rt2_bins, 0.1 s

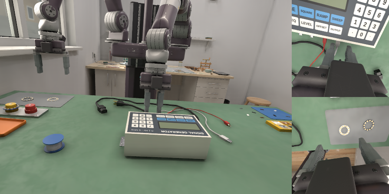R 302 -444 135, 0 0 -100, 0 -100 0, 94. L 549 -56 65, 14 -1 -99, -9 -100 0, 30. Camera 1002 -168 266, -93 17 -32, 16 98 8

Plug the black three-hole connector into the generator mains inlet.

0 128 128 128 128 128 128 0 118 115 128 128 127 138 168
